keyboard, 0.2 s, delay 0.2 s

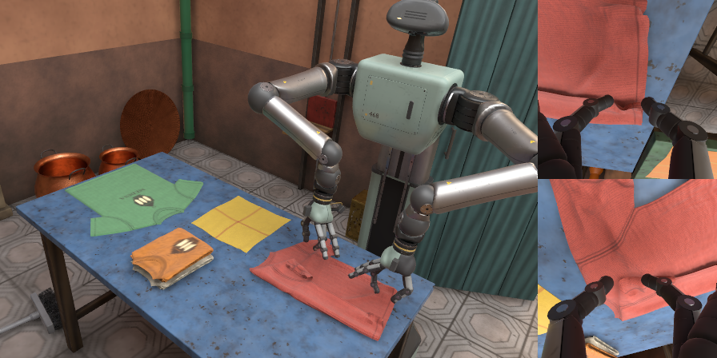R 189 840 1114, -12 98 -14, 49 -6 -87, 34, tips 0 -26 145, 23 102 129, 0 25 147, -23 102 129. L 382 846 902, -15 98 -10, 81 6 -58, 33, tips 0 26 145, 23 -102 129, 0 -25 147, -23 -102 129. Base. Camera 1716, 3 48 87, 100 -6 0

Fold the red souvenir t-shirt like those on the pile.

R> d10 f1 w8 e2 L> d5 f1 w13
